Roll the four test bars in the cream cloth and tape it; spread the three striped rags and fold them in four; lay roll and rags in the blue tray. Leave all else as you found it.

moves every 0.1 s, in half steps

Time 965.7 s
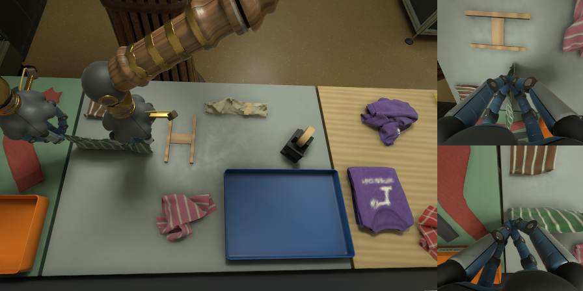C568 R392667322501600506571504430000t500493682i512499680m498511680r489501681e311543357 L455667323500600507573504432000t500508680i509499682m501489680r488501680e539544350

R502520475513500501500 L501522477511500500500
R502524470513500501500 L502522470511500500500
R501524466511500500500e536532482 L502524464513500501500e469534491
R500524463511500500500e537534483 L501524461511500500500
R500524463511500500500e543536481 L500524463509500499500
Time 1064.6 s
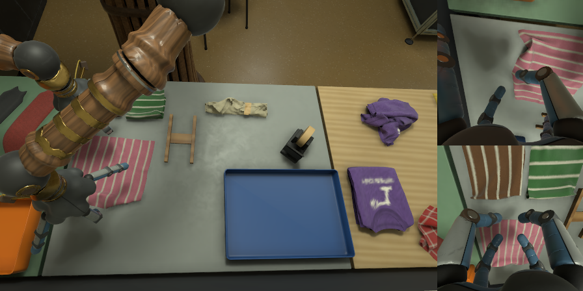C568 R416680340508600500571494429056t500462678i537500679m500538678r462500679e311597370 L421677271496600493421501561044t500532681i644500659m500468681r356500659e496566341

Lt500562504i471500518m500434502r529500518
Lt500554497i472500514m500437495r528500515
Lt500539492i481500509m500458492
Lt500522493
hold
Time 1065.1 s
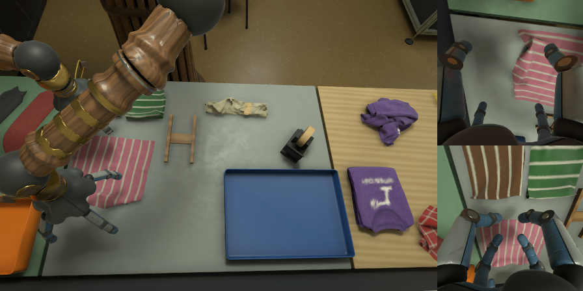C568 R416680340508600500571494429056t500462678i537500679m500538678r462500679e311597370 L421677271496600493421501561195t500607680i610500678m500393680r389500678e496566341

hold
Lt500501500
R503500499499500502500 Lt500492500i497500500m500503500r504500500
R511504485 L504498502501502498500t500486500i492500500m500508500r509500500
R519510471498500504500e532496474 L503498503501504498500t500488500i488500500m500512500r513500500
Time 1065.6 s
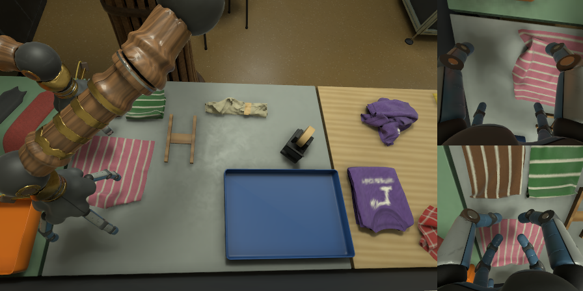C568 R416680339508600500571494429056t500462678i537500679m500538678r462500679e312597369 L421676271497600494421501561189t500603679i605500679m500395679r395500679e495566341

R524518458500500506500e544496466 L503498503501504498500t500491500i489500500m500511500r512500500
R527522451500500506500e551498465 L505498504501504498500t500494500i489500500m500511500r512500500
R527524455500500506500 L506498507501504498500t500495500i489500500m500511500r512500500e487498499
R522524464500500506500 L506496507500506496500t500496500i489500500m500511500r512500500
R517526475498500504500 L504496506499506497500t500494500i489500500m500511500r512500500
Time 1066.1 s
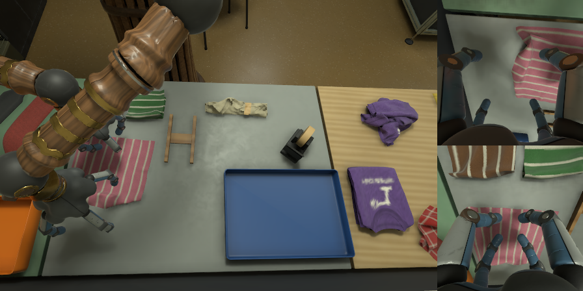C568 R422687327502600501571499429056t500462678i537500679m500538678r462500679e325597361 L422676272499600494424503565159t500591679i587500679m500413679r414500679e494565341

R512530481 L503498508500504500500t500493500i489500500m500511500r512500500
R510530487 L506500507500504500500t500492500i489500500m500511500r512500500
R508528492 L506500507501506498500t500491500i489500500m500511500r512500500
R505524498 L506500507501506498500t500491500i488500500m500512500r512500500
R502518501 L505500509500504500500t500491500i488500500m500512500r512500500
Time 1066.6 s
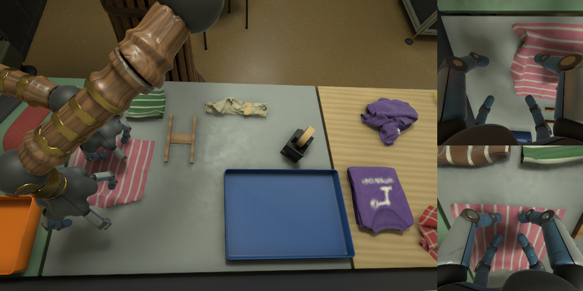C568 R425694323501600500571499429056t500462678i537500679m500538678r462500679e329601361 L423677273500600495427503568132t500580679i572500679m500428679r431500679e495565341

R501512503 L506498507500504500500t500491500i488500500m500512500r512500500
R501508503 L504498506t500490500i488500500m500512500r512500500
R501504503 L503498503500502500500t500488500i488500500m500512500r512500500
Lt500488500i487500500m500513500r512500500
Lt500488500i487500500m500513500r512500500
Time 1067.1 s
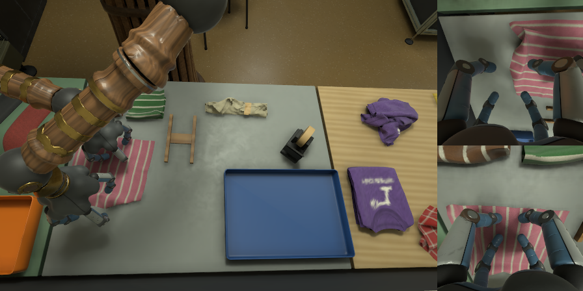C568 R425697323501600500571499429056t500462678i537500679m500538678r462500678e330602361 L424677274500600495429504570098t500563679i554500679m500446679r449500679e496565341

Rt500500501i501500500 Lt500488500i487500500m500513500r512500500
Lt500487500i494500500m500506500r505500500
Lt500487500i494500500m500506500r504500500
Li498500500m500502500r501500500
Rt500499500 Lt500495498i487500496m500513496r512500497
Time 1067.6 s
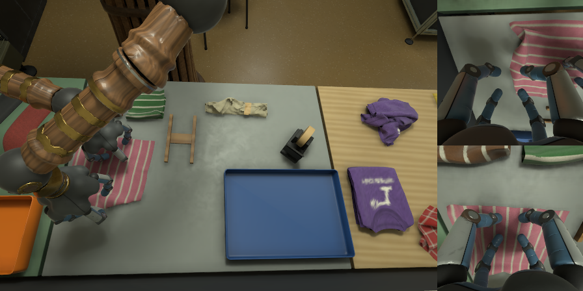C568 R425697323501600500571499429056t500463679i538500679m500538678r462500678e330602361 L423677274500600495429504570062t500542679i540500679m500460679r461500679e496565341

Lt500497500i498500500m500502500r501500500
R500500506 L502500505t500495499i494500498m500506498r505500498
R499500513499498502500 L503500508t500488496i486500494m500514494r513500494
R501500518 L505502509t500501500i502500500m500498500r498500500
R502500520500498500500 L504502510t500503502i508500503m500492503r493500503
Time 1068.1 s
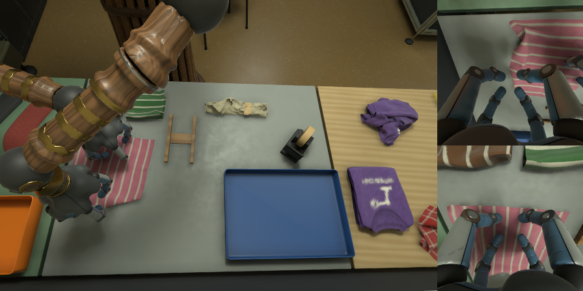C568 R424697325500600500572500430056t500463679i538500679m500538678r462500678e330602361 L424677275500600495429504570040t500533676i527500675m500473675r473500675e497565341

R501500524500496500500e496498500 L504504512i511500504m500489504
R500500526i500499500 L504506512
R500500526500496500500 L506506511
R501500529500496500500 L507506514
R500500530499496502500 L507506514
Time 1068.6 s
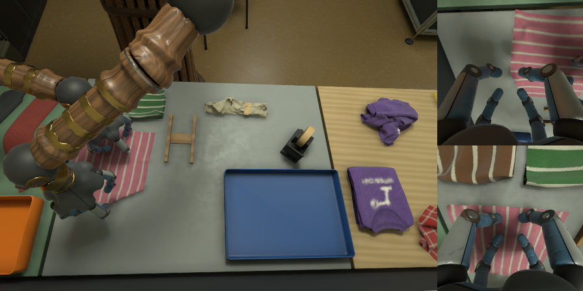C568 R424697331500600500574499433056t500463679i537500679m500538678r462500678e328602362 L425679277500600495429504570056t500538679i537500679m500463679r463500679e499565341

R501500529499496502500t500498500 L507506514
R500500526500496500500t500498500i501500500 L505506513
R498500525t500499500 L504506512
R501500524500498500500i499500500 L504504510
R502500522500496500500t500504499i494500498m500494498r506500498 L505502509
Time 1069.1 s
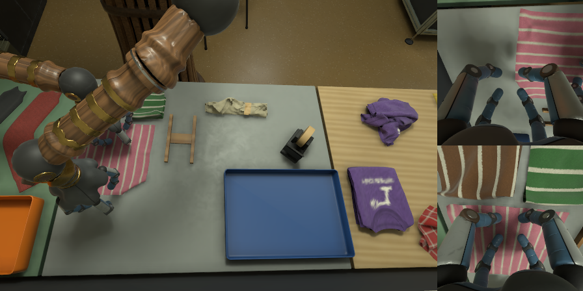C568 R424697338500600499576500435057t500462678i537500678m500538678r462500678e326603364 L426682280500600495429504570056t500538679i537500679m500463679r463500679e502566341

R499500517t500508497i488500496m500488496r512500496 L505502509
R499500513t500510497i486500495m500486495r514500495e502496496 L503502508
R501500507499500502500t500506498i492500497m500492497r508500497e504494495
Rt500493503i511500504m500510504r490500504
hold
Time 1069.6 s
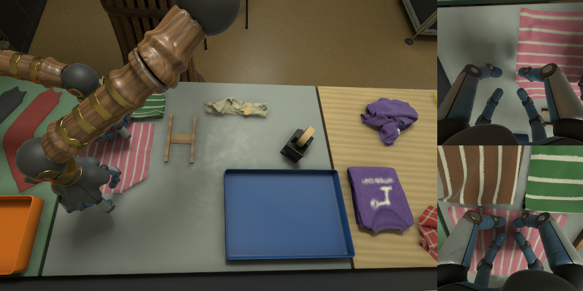C568 R424697341500600499577500436038t500469676i527500675m500527675r473500675e326603364 L426682281500600495429504570056t500538679i537500679m500463679r463500679e502566341

hold
hold
Rt500497501i504500501
R499496502t500498501r499500500 L498504504
R499488502501502498500i503501501 L491512505500502500500
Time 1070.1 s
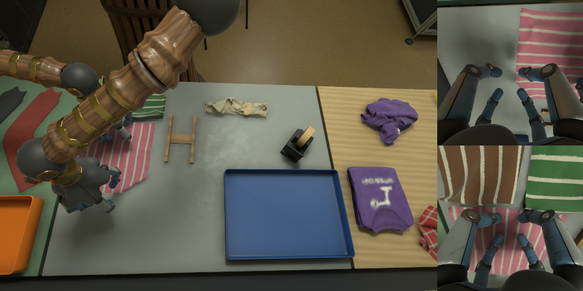C568 R424697341500600499577500436055t500462679i538500679m500537679r463500679e326602364 L426683281500600495429503570056t500538679i537500679m500463679r463500679e502566341

R499482502503504499500i501501500m500500501 L487520505e472518499
R497480501503506499500t500501500i499500500m500499500r501500500 L484522506501502498500
R497482501503506499500 L485524505
R497484501503506499500 L491522507
R499488502503504499500 L493522506
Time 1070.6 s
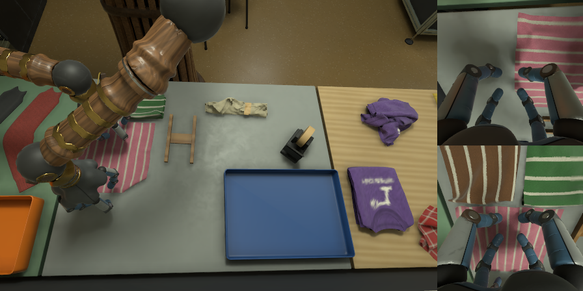C568 R423692341501600502573500432054t500463679i537500679m500537679r463500679e323602364 L422690282501600496430504571056t500538679i537500679m500463679r463500679e496570342

R498490499502504501500 L494520504
R498492499502504501500 L497516503
R498494499502504501500 L498512504
L500508504
L501502503
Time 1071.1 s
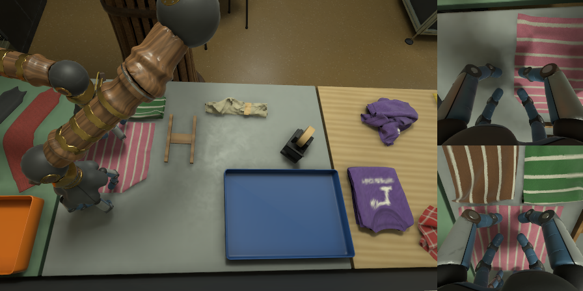C568 R422691340501600503571502430054t500463679i537500679m500537679r463500679e323602364 L421694283501600495430504571056t500538679i537500679m500463679r463500679e494574342

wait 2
R501498503
L501502503
L501508503
L501512503
L501512503
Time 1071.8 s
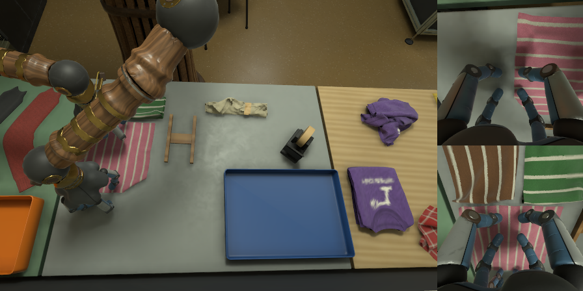C568 R422691340501600503571502430054t500463679i537500679m500537679r463500679e323602364 L421696282501600495430504571056t500538679i537500679m500463679r463500679e494575343

L501510503e488510504
Le490504502
hold
hold
hold
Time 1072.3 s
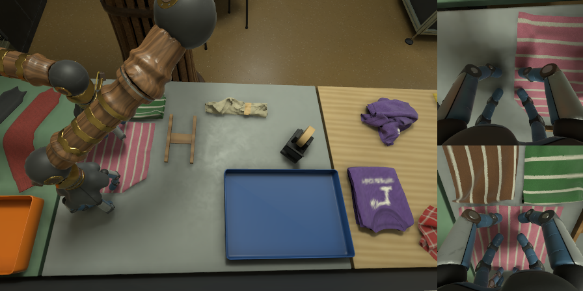C568 R422691340501600503571502430054t500463679i537500679m500537679r463500679e323602364 L421697282500600496430503571055t500538679i537500679m500463679r463500679e493576343

L503502497
L503502493r499501500
L504502486
L505502483r498500500
L506502481
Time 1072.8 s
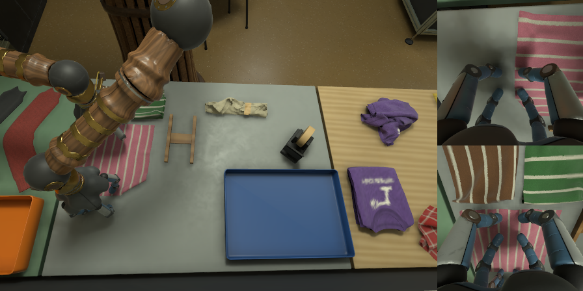C568 R422691340501600503571502430054t500463679i537500679m500537679r463500679e323602364 L421697279500600496430503571055t500538679i537500679m500463679r462501678e491577343

L507500479497498501500
L506500476r499499501
L504500476
L504502476498498499500
L506502476
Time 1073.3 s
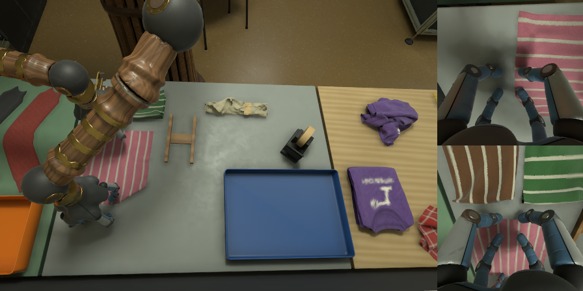C568 R422691340501600503571502430054t500463679i537500679m500537679r463500679e323602364 L422697273500600496429503571056t500538679i537500679m500463679r462500679e487580344

L506502481
L504502484t500500499
L505502487
L505502489499498502500
Lr499499501
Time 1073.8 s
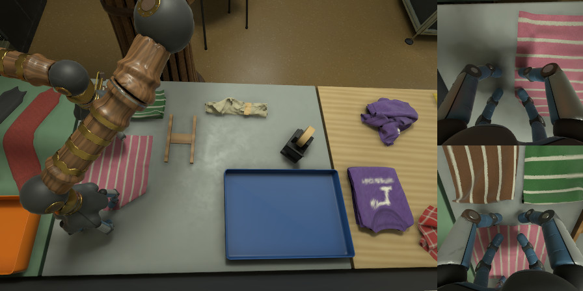C568 R422691340501600503571502430054t500463679i537500679m500537679r463500679e323602364 L423697268500600496428503570056t500538678i537500679m500463679r462500678e483582345

Lt500500501
Lt500499500i497500499m500503499r503500500
Lt500496498i492500497m500508497r508500497
Lt500494498i490500497m500510497r509500497
R502502501 L501500503498500499500t500497499i495500498m500505498r504500498
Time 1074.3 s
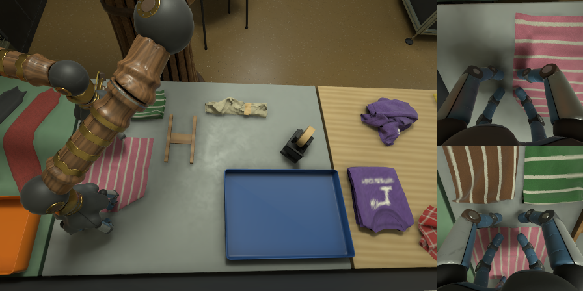C568 R422691340501600503571502430054t500463679i537500679m500537679r463500679e323602364 L423697268500600496428503570046t500534677i531500676m500469676r469500676e482582345

R502508501 Li499500500m500501500r500500501
R501514503 Lt500501501i502500501m500498501r498500501
R501516503 Lt500506503i509500503m500491503r492500503
R502516501 Lt500507503r492500503
R502516501e506502500 Li506500502r493500502
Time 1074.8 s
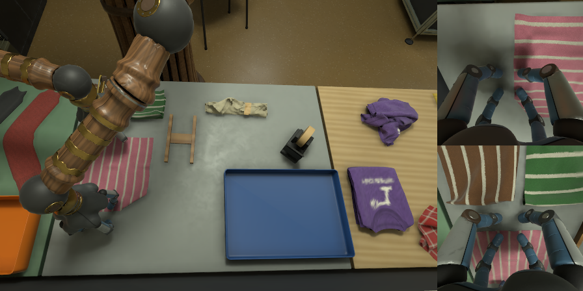C568 R422695340501600503571502430054t500463679i537500679m500537679r463500679e324603365 L423697267500600495428504570053t500536678i537500678m500463679r465500678e482582345

R500514500500500500500e504502500 Lt500506502r495500502
R499510502e504504500 Lr495500501
R501506503e504504500
Lr495500501
hold
Rr499500501
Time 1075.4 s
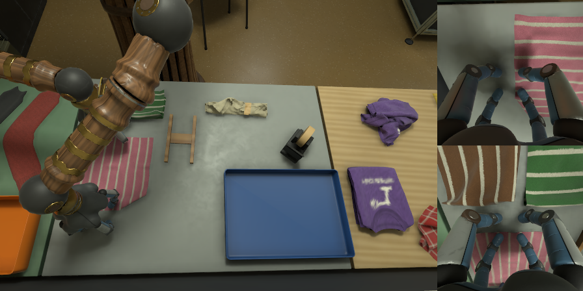C568 R422697340501600503571502430053t500463679i537500679m500536679r464500678e324604365 L423697267500600495428503570056t500538679i538500679m500462679r462501678e482582345

Rt500503500i497500500m500498500r501500501 Lt500499501i497500500m500503500r500499501
R502502501t500506499i495500500m500496500r504500500 L501502507t500495500i495500500m500505500r503499501
Rt500506500i495500500m500496500 Lt500495500i494500500r504499501
R501502498t500505500i495500500m500496500r504500500 L501502507t500494500i494500500m500505500r504500500
Rt500504500i495500500m500496501r503500501 L501502507t500495500i494500500m500505500r505500500
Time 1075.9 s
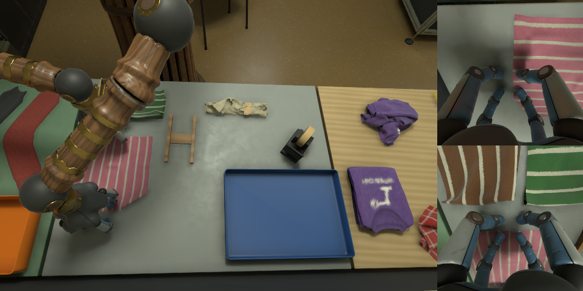C568 R422697339501600503571502430041t500470679i531500679m501531678r469499678e324604365 L422697268500600495428503570043t500531679i531500679m500468679r467500678e482582345

R501500498t500505500i495500500m500497501r503501501 L501502507t500495500i494500500m500505500r504500500
R501502498t500505500i495500500m499496501r503501501 L503502508t500495500i494500500m500505500r504500501
R502502496t500505500i495500500m499495500r504501500 L503502508t500495500i494500500m500505500r504500501
Rt500505500i495500500m499496500r504500500 L503502508t500495500i494500499m500505500r504501500
R501502498t500505500i495500500m500496500r504500500 L501502507t500495500i494500499m500505500r504501500
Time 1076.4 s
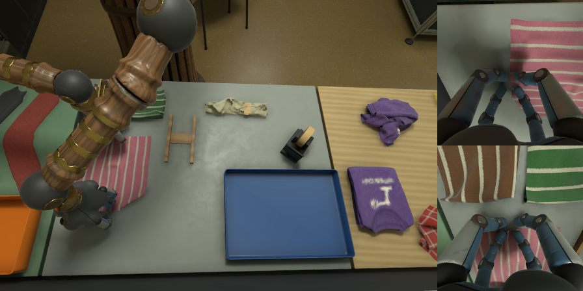C568 R422697338501600503571502430026t500478679i524500679m500523678r476500678e324603365 L422697270500600495428503570028t500523679i522500679m500475679r475499678e484581345

R501502498t500505500i494500500m500496501r504500501 L501502507t500495501i494500500m500506500r504501501e493500501
R501502498t500505500i494500500m500496501r503500501 L504502506t500496500i495500500m500506500
R501502498t500505500i494500500m500496501r503501501 L504502506t500495500i495500500m500506500r504501501
R502502496t500505500i494500499m500496500r504501500 L504502506t500495500i494500500m500506500r504501501
R502502496t500505500i494500500m500496501r504501501 L501502507t500495500i495500500m500506499r504501500
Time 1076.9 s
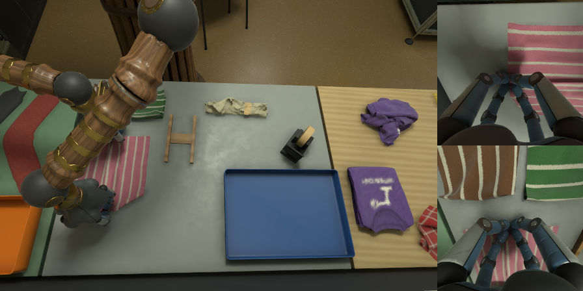C568 R422697337501600503571502430011t500485679i516500679m501516678r482500678e325603364 L423697271500600495428503570013t500515679i515500679m500483680r482500678e485580344

R499502497t500505500i494500500m499496501r504500501 L501502507t500495500i494500499m500506499r504500500
R499502497t500505500i494500500m499496501r504500501 Lt500495500i494500499m500506499r504500500
Rt500506500i493500499m499495500r505501500 L504502506t500495500i494501499m500505500r504501500
R501504498t500507499i492500500m499495500r505501500 L504504506t500498499i493501499m500506499r505501500
R501504498t500508500i490500500m499493500r506501500 L504504506t500499499i491501500m500507499r505501500
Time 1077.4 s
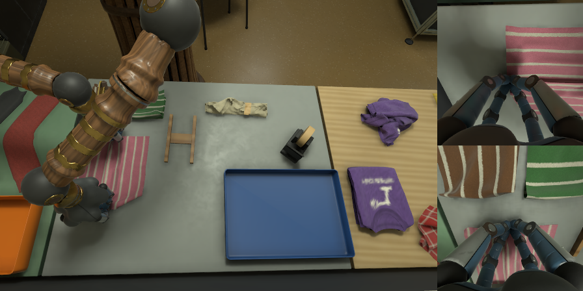C568 R422696336501600503571502430002t500490682i511500682m501512681r486499681e325603364 L422697271500600495428504570004t500512680i512499681m500488680r487499680e486579344

Rt500509499i489500499m499491501r508501499 Li490501500m500509501r506501500
Rm500490499r511501500 Lt500499499i490501498m501510500r507501499
Rr512501498 Lm502511497r510500500
Rt500518491i477501489m499481490r519502488 Lr511499499
Rt500528485i463501479m499466479r531501476 Lt500493496i486499493m501514493r512499494
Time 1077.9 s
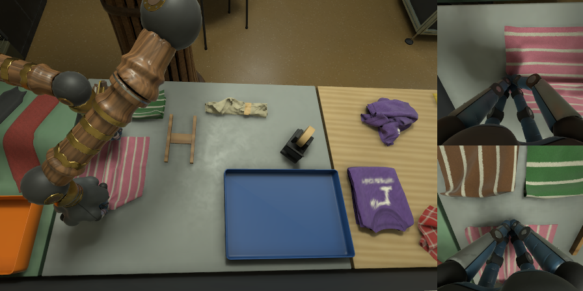C568 R422696336501600503571502430000t500490683i511499684m500509683r489499684e325603364 L423696272500600495428504570006t500514680i509502683m501489684r492501683e486579344

Rt500536478i452501468m499456468r541501465 Lt500483490i472498484m500530483r522499482
R499506502r541501467 L500504504t500475484i459498473m499543472r534499471
R499498502 L500496504t500473482i456498469m499546468r537499469
R499488502 L500486504r536500471
R499478502i454500468r540500469 L500474504m500546468
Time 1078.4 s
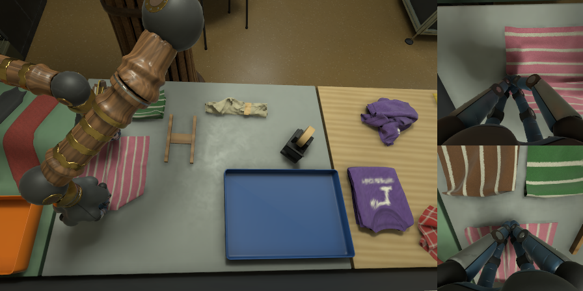C568 R422695336501600503571502430000t500493682i510501684m499509683r489500682e325603364 L423695272501600495428504570002t500511679i507501683m500490684r492500680e487578344

R500472504 L500468504502500501500
R500472504i454499468e499484493 L501468503t500475483r536500471
R501478503 L501474503
R502482501 L501482503
Rt500505498i494499497m501496497r505500497 Li463499467m500541465
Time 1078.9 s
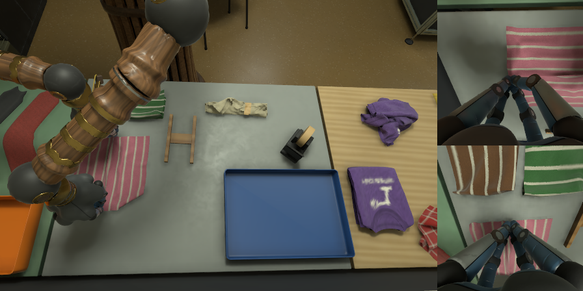C568 R422689336501600503571502430000t500493682i510501684m499509683r489500682e323599363 L422688272500600496428503570002t500511679i507501683m500490684r492500680e489574342

Rt500501496i496499495m501497495 L502496501
Lt500477485i466499470m500538468r533499474
R501498503i495500495m500495496r506500497 Lt500484490i474500480m499530478r524500483
Ri494500496m499495497r506500497 Lt500491494i483501488m500521486r515500490
Rt500506497i491500495m499492496r509500495 Lt500498498i492501494m500512492r506500496
Rt500506497i490500495 Lt500499499i494501496m500510494r504500497
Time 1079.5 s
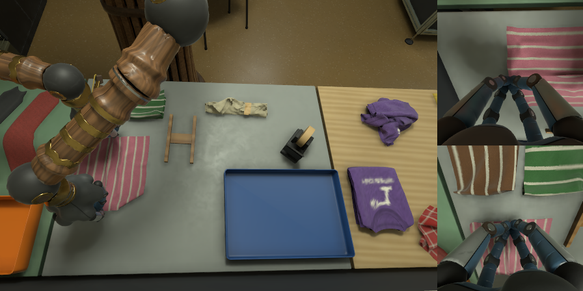C568 R422688336501600504571502430001t500490680i512500682m500511681r488500682e323599363 L422688272500600496428503570005t500511678i509499680m501487682r492498679e489574342

L501498503t500499499m500510494r504500497
Rr509501495
hold
Li494501496m501510495
Ri491501495
Rm500492496
Lr504500497
Rt500505497m500492495 Lm500509495
hold
Ri491500495 Lr504500498
Rt500505497 Lt500502500i499501499m500504498r499500501
Rt500502497i494500495m499495496r506502496 Lt500508500i510501499m500493498r489500500
R501500498t500492499i504500498m499505498r495502498 L502498505t500513500i516501500m500488498r484500500
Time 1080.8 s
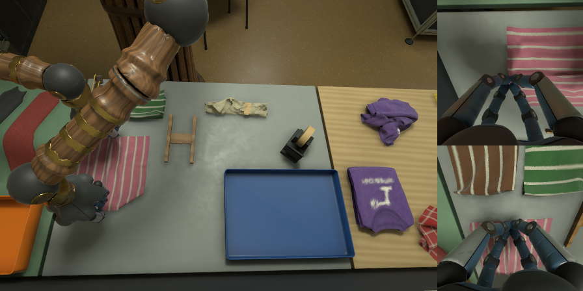C568 R422689336501600504571502430001t500490679i512500681m500511680r488501681e323599363 L422688272500600496428503570013t500517678i514501679m501485680r486499678e489574342

R500500496t500483500i516500499m499520501r483502499 L501498507t500515500i519500499m500483498r480500500
R502500496t500480500i519500499m499523501r477501501 L501500507497500501500t500512501i515500501m500485500r485500501
R502500496502500501500m500515500r484500500 L501502507i509500500m500491500
R500502494i508500500r493499500 L501502509t500502500
R500504494r500499499 L501502507498500499500i501499500m499500500r499501500
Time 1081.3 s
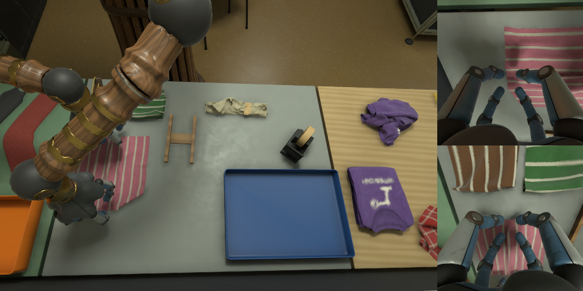C568 R422689334501600505571503430042t500469679i531500679m499531679r468502680e324599363 L422689273500600495428503570043t500531679i531501679m501468679r469499679e491574342

R500504496503500499500 L500502506496500500500t500499500r500501500
R500502496t500501500i499500500 L500502506i499500500r501501500e492500499
R501504498502500501500m500499500 L502504505i499500500
R502506501r501499500 L503506503498500499500m500501500
R502508501m501499500r502499500 L502508505t500499500i499500500r501500500
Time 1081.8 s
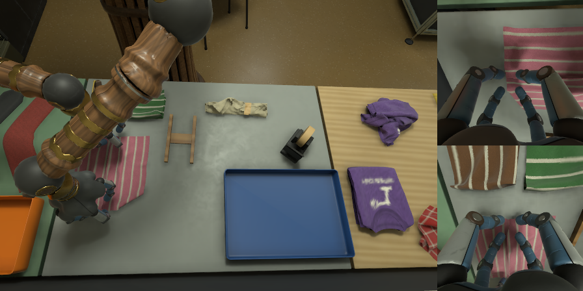C568 R422691333501600506571504430041t500470679i530500679m499530679r469501679e325600362 L422691274500600493428505570041t500530679i531500679m500469679r469500679e491573342

R502512501 L500510504
R501516503 L501514503
R501516503 L501516503
R501516503 L501516503
R502514501 L501514503
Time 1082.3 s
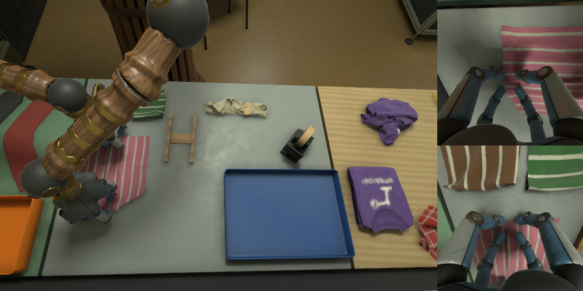C568 R421695333501600507571504430040t500470679i530500679m500530679r471500679e326602363 L422696274500600493428505570040t500530679i530500679m500470679r470500679e489576343

R502512501 L501512503
R501508503 L501506503
hold
Rr499500500
Rr498500500
hold
R502500501t500505500i494500500m500495500r504500501 Lt500496500i495500500m500505500r505500500
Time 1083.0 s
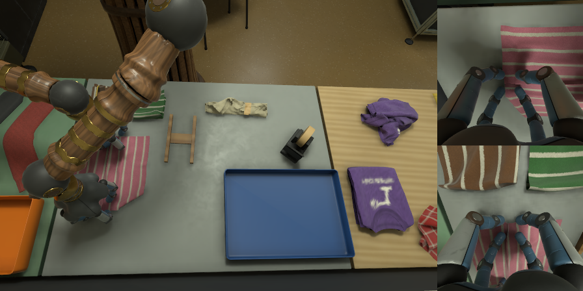C568 R422697333501600506571504430040t500470679i530500679m500530679r471500678e326603364 L422697274500600493428505570040t500529679i530500679m500470679r471500679e489578343

Rr504500501
R500500500t500505500i494500499m500495500r504500500 L502500505t500495500i495500500m500505500r505500500
R500500500t500505500i494500499m500495500r505500500e504494495 L501500507t500496500i495500500m500505500r505500500
R501500498t500505500i495500500m500495500r505500500 Lt500496500i495500500m500505500r504500500
R501500498t500505500i495500500m500495500 L504500506502500501500t500496500i494500500m500505500r504500500
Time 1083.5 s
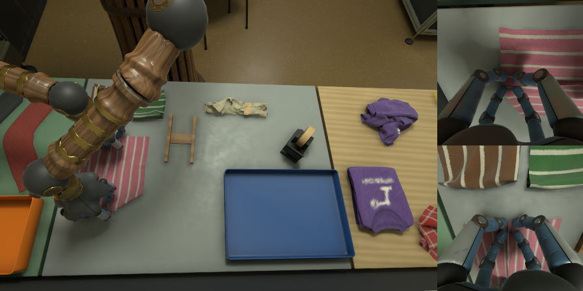C568 R421697332501600506571504430023t500479679i521500679m500522679r479500679e326602363 L422697275500600493428505570025t500522679i522500679m500478679r479500679e489578343

R501500498498500499500t500505500i495500500m500495500r505500500 L504500506t500496500i494500499m500506499r505500500
Rt500505500i495500500m500495500r505500500 L502500505t500496500i494500499m500506499
R500500500t500505500i495500500m500495500r505500500 L501500507t500496500i494500500m500505500r504500500
R500500500t500505500i495500500m500494500r505500500 L501500507t500496500m500505500r504500500
R501500498t500505500i494500500m500494500r505500500 Lt500496500i495500500m500505500r504500500
